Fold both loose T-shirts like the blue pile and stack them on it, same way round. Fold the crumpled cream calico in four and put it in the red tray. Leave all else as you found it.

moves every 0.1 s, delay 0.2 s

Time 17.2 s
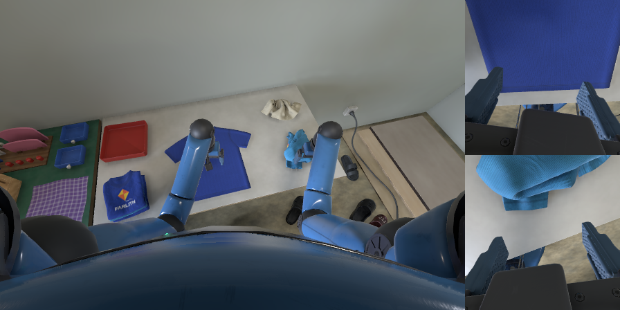C562 R583697345500600500600500500094e560650269 L474687339500600500600500499094e451651266

hold
B502501506
B507505520
B513510538
B517514552
B520516558
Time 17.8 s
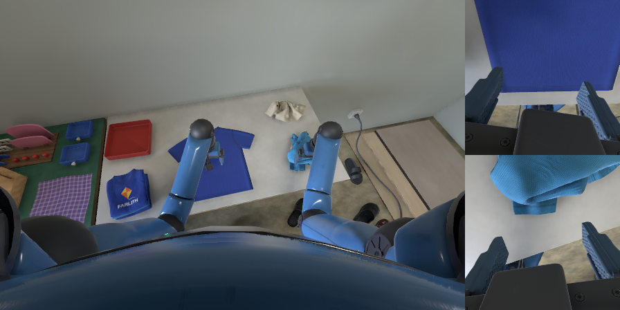C562 R582697345499600501600501500094e559650268 L474686340499600500600501499094e451651267

B519516555
B515513545
B509508530
B503502512
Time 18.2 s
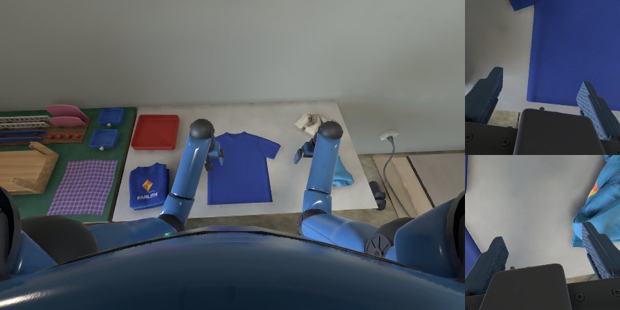C562 R584697344500600500600500500094e562650265 L475687338500600500600500499094e454651264

hold
R503500498
hold
hold
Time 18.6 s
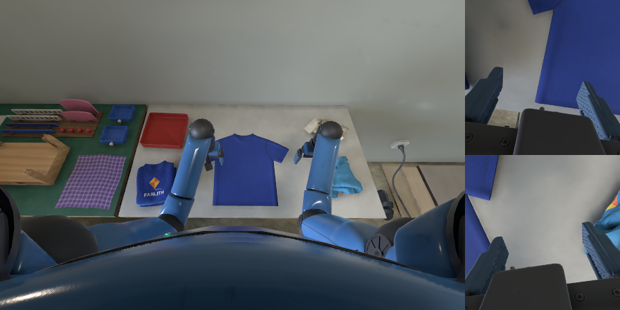C562 R583697345500600500600500500094e559650270 L474687339500600500600500499094e451651267

hold
hold
hold
hold
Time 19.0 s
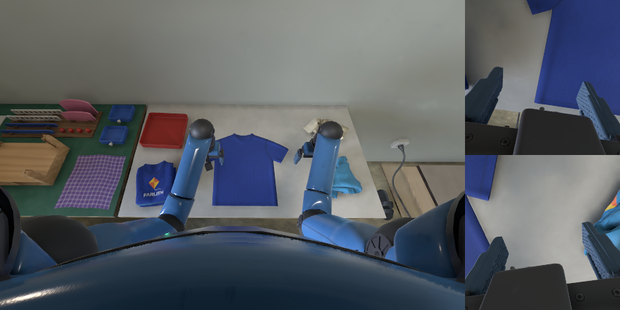C562 R583697344500600500600500500094e560650268 L475687339500600500600500499094e452651266

L501499499
R498500499500500500497 L500500501500500500497
R490499496 L498501504
R480498493500500500491 L496500507500501500492
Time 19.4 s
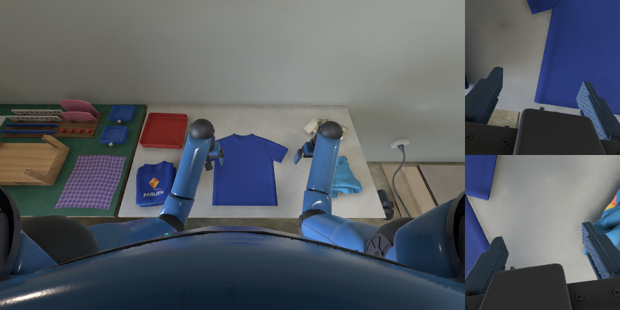C562 R583697345500600500600500500094e559650269 L474687339500600500600500499094e451651266

R469497488 L495500509500502500500
R462496484500500500494 L495500512500502500495
R459497483 L495500513500502500500
R458497483500500500495 L494500513500502500495
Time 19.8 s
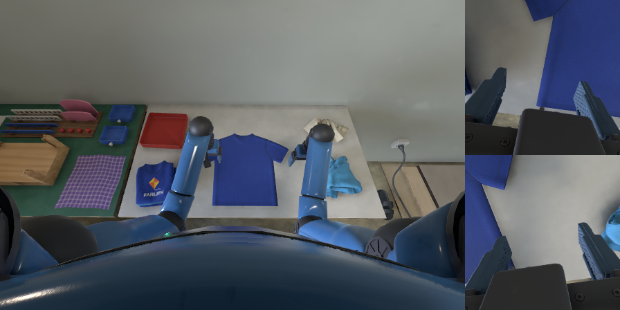C562 R573696340500600500600500500079e557651264 L473687342500600500600500498081e451651268

R459496483 L494500514500502500500
R459496484500500501494 L494501514500502500494
R459497484 L494501513501503500500
R459497483499500501494 L494500513501502500495
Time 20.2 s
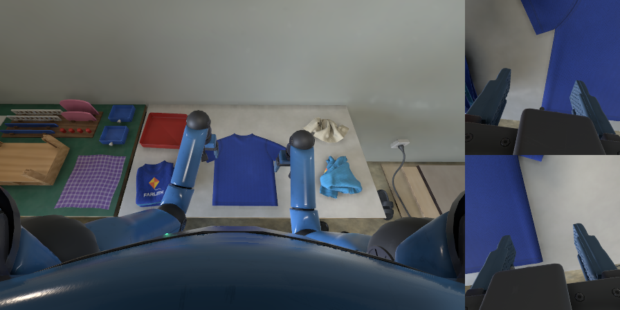C562 R554695333501600501600499499068e553653256 L470687348500600499600500494070e452649273

R459496483 L494500513500502500500
R459496484500500500494 L495500514500502500495
R458497484 L495501514500502500500
R458497484500501501494 L494501514500502500494
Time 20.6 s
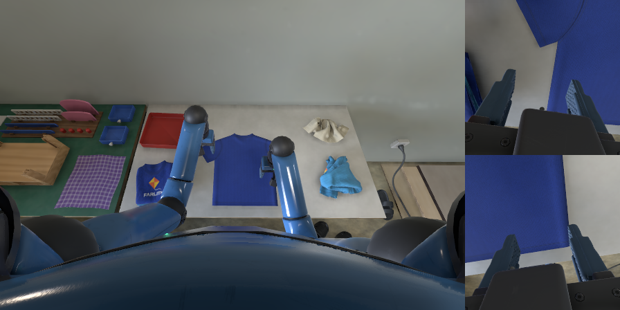C562 R536693326500600500600500499056e552653250 L468688354500600500600500491060e452648278

R459497484 L494500513500502500500
R459496483500500501495 L495500513501502500495
R459496484 L495500513501503500500
R458496484499500500494 L494500514500502500495
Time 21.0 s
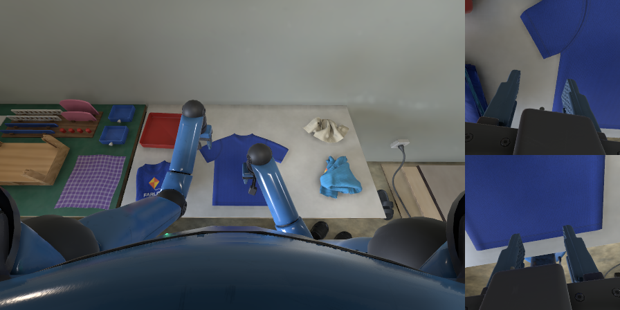C562 R518692318500600500600500499045e551653248 L465688361500600500599500488049e452646283

R458496484 L494500514500502500500
R458496485500500501494 L494501513500502500495
R458497484 L494501513500502500500
R460497485500500501497 L495500513500502500497
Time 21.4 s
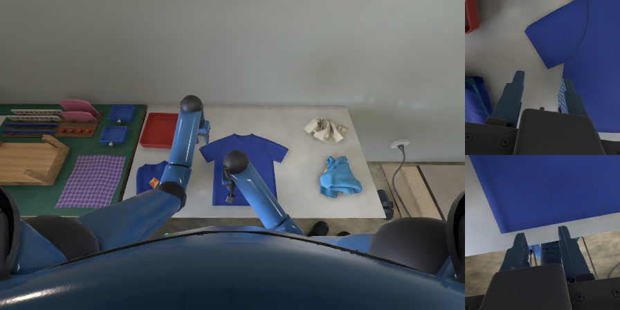C562 R499690311501600500600499499033e548653251 L463688367500600500599500484039e451643288

R468497487 L496499510500502500500
R478497491 L497500507
R489499496
hold
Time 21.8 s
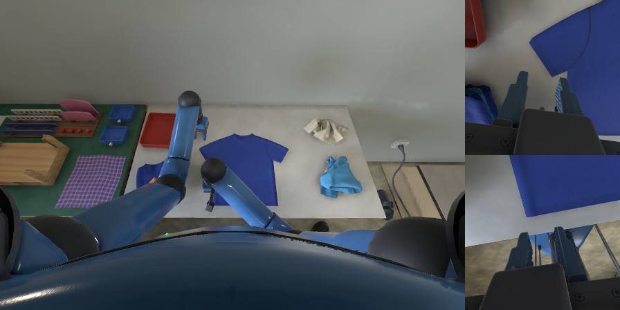C562 R484689305500600500600500499030e543652254 L461689372500600499598500481036e451641293

hold
hold
R500502500 L500502500
R500508500e499508500 L500508500e500509499
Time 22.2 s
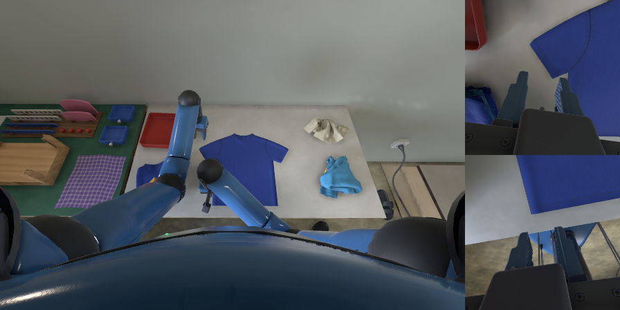C562 R482689305500600500600500499030e541652255 L461689372500600500598500481036e451640294

R500516499e499517501 L500516500e500518499
R500522500e500522500 L500522500e500522499
R500526500e500521500 L500526500e500522499
R500525500e500521500 L500525500e500521499
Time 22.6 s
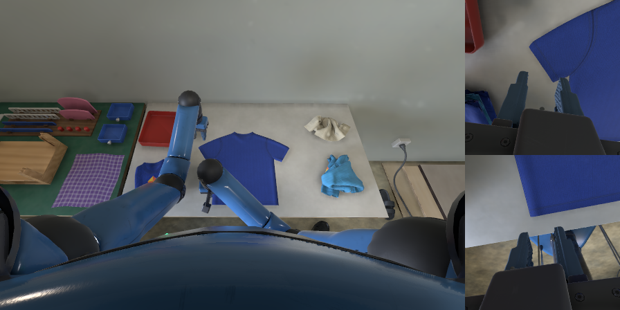C562 R482689305500600500600500499030e541651255 L461689372500600500598500481036e451639294

R500522500e500521500 L500522500e500521499
R500519500500500500500e500520500 L500519500e500521499
R500519500e499520500 L500519500e500521499
R500519500e499520500 L500519500e500521499
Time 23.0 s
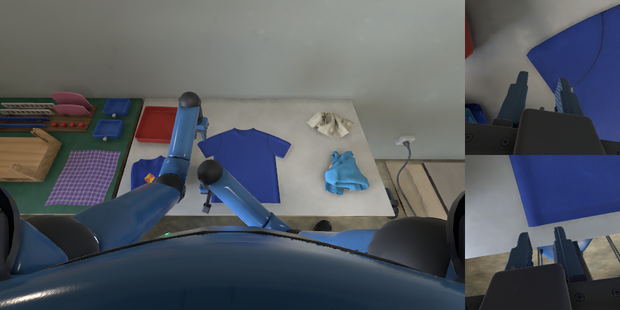C562 R482691305500600500600500499030e542651255 L461691372500600500598500481036e451639293

R500518500e499520500 L500518500e500521499
R500512500e499519501 L500513500e500520500
R500505500
hold
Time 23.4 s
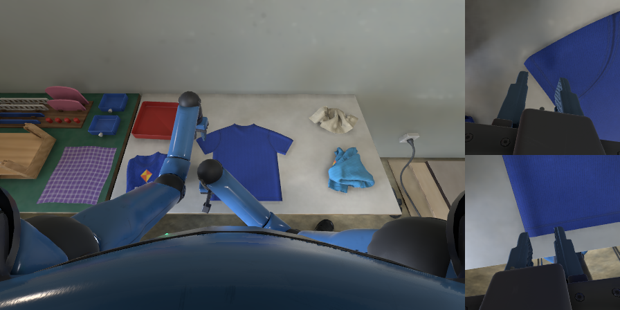C562 R482690305500600500600500499030e542652255 L461690372500600500598500481036e451640293

hold
hold
hold
R499505500 L500505500
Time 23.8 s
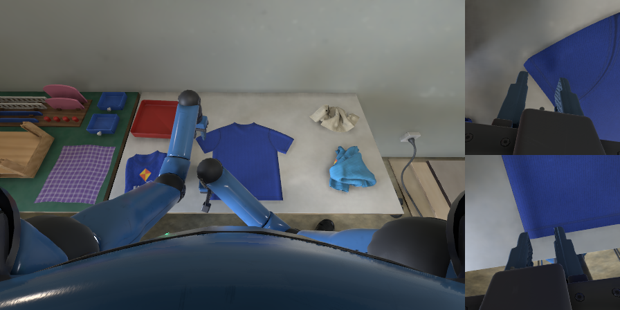C562 R482689305500600500600500499030e541652255 L461689372500600500598500481036e451640294

R498509500 L500509501
R497510500 L500511501501501500500
R497510501 L500510502
R497510501 L500510501
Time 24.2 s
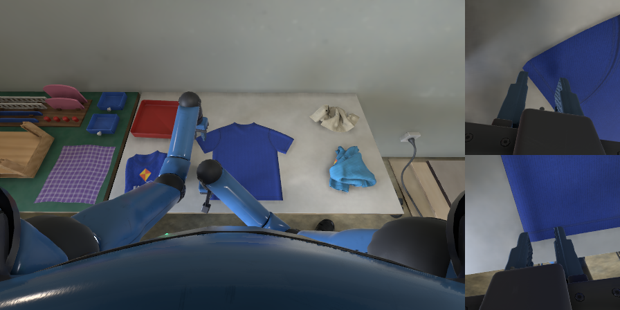C562 R482691305500600500600500499030e541652255 L461691373500600500598500481036e451640294

R498510501 L500509502
R499506500 L500506501
hold
hold
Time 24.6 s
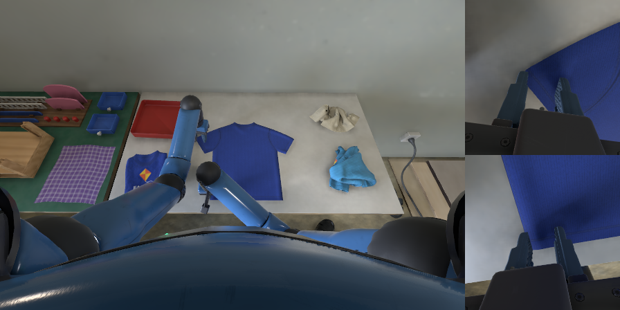C562 R481696305500600500600500499030e541652255 L461696373500600500598500481036e451640294

R500500500 L500500499
R500501500
R500502500 L500501500
R500503500
R500503500
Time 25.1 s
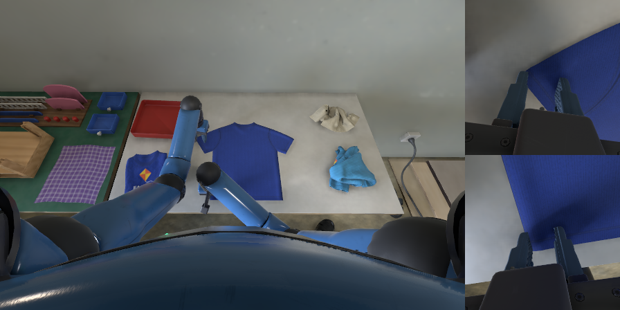C562 R480696305500600500600500499030e541652255 L461696373500600501598500481036e451640294

R500503500 L500501499
R500503500
hold
hold
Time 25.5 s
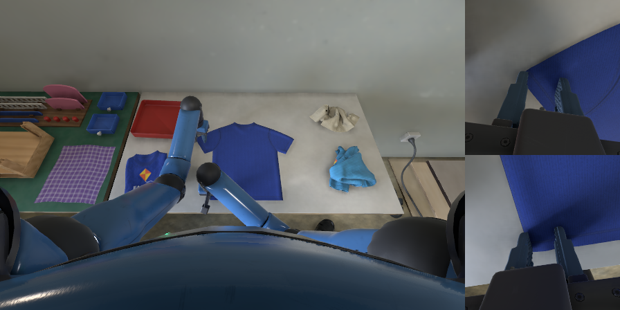C562 R480697305500600500600500499030e541652255 L461696373500600501598500481036e451640294

L500501501
R500503500
L500501500
R500502500
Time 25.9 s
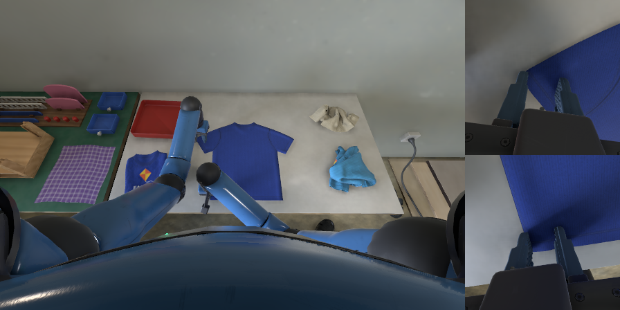C562 R480697305500600500600500499030e541652255 L461697373500600501598500481036e451640294

L500502500
L500504501
L500503500
R501503500500500500493 L500502500500500500490
L501501500500500500490
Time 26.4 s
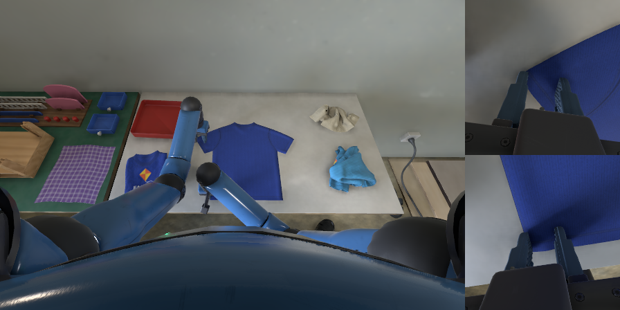C562 R480697305500600500600500499030e541652256 L461697373500600501598500481036e451640294

R502502500500500500490 L502501500500500500490
R502502500 L503501500
R503503500500500500493 L503501499500500500490
L503501499500500500490
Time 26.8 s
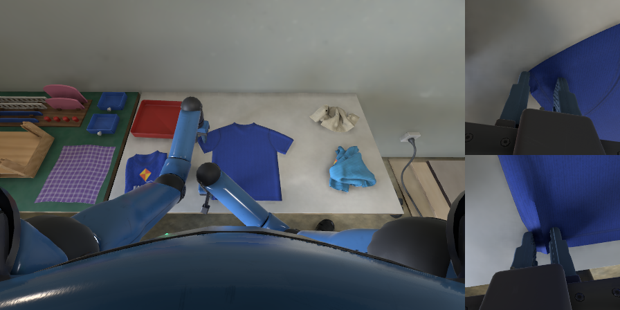C562 R481697305500600500600500499020e541652255 L461697373500600501598500481026e451640294

R503503499500500500496 L502501500500500500494
L502502500
R503503500500500500497 L503502500500500500496
R503503500 L503502499
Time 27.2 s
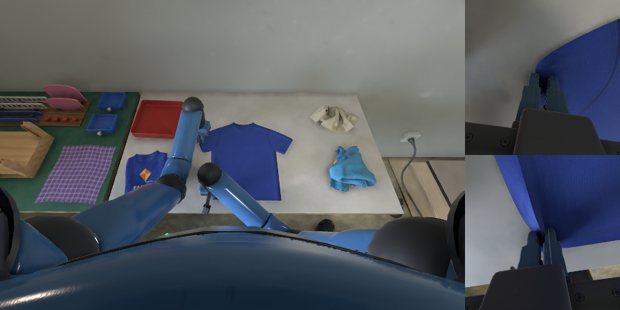C562 R481697305500600500600500499009e542652255 L462697373500600501598500481011e451640294

R503503500 L503502499500500500495
R504503500 L503502499
L503502500
R502503500500500500490 L502502500
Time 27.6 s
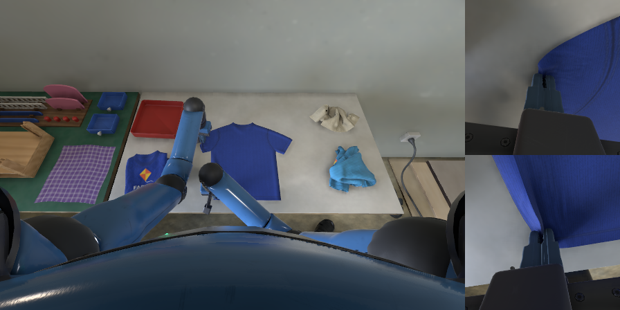C562 R482697305500600500600500499004e543653255 L463697373500600501598500481002e452640293

R502503500
hold
hold
hold
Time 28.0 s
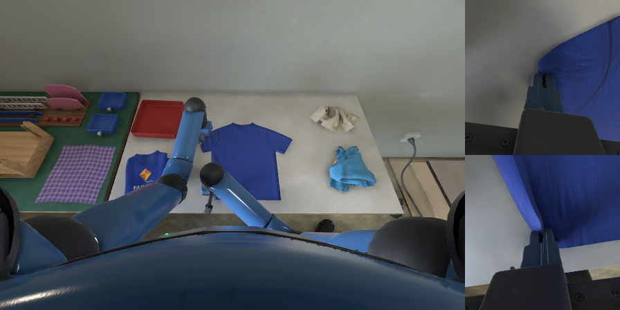C562 R483697305500600500600500499004e543653254 L464697373500600501598500481002e452640294

R502501500500500502500 L502496500501499501500
R503499500500500505500 L505489500502498502500
R503496499500500508500 L509482500504498503500
R504493499500500510500 L512476500505498504500
R505492500500500510500 L515475499505497505500
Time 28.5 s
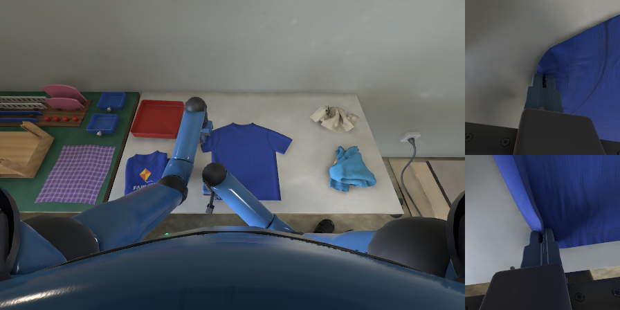C562 R484697305496600500600504499004e545653253 L465695372499600503598502482002e453641292

R505493500500500510500 L518477500505497505500
R505494500500500511500 L520480500505497504500
R506494500500500511500 L522482500505497504500
R507494500500500510500 L524485500505497504500
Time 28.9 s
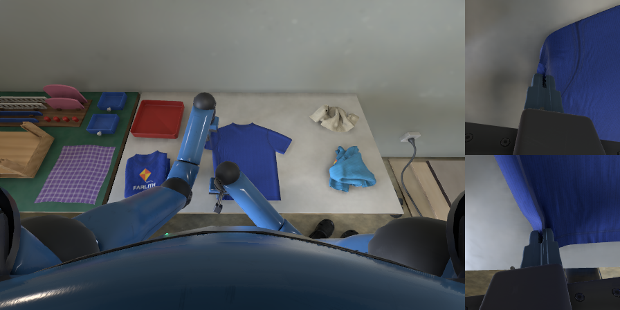C562 R485694305481598500598519498004e550653249 L471685373491599510599510486002e456641291

R508495500500500510500 L526487500505498504500
R508497499500500510500 L526490500505498504500
R508497500501500510500 L527492500505497504500
R508498500500500509500 L528495500505497503500
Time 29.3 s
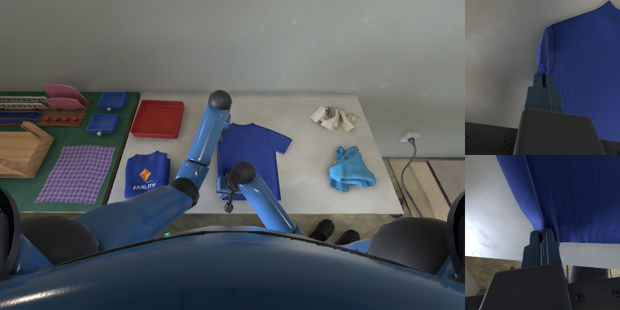C562 R488691305466594500594534498004e555653242 L482678372485597517598517492002e462640290

R508498500500500509500 L528497500505498503500
R508499500500500510500 L528501499505498504500
R508500499500500510500 L528503499505497504500
R508501499500500510500 L528505500505497504500
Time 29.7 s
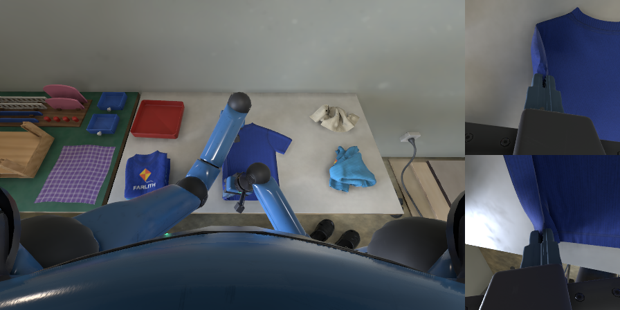C562 R492690305453588500588547499004e558653236 L494675372479595524597522497002e469638290

R507501499500500510500 L526508499505497504500
R507502500500500510500 L525511499506498504500
R507503500500500510500 L524513500506498504500
R506503500500500511500 L522516500505497504500
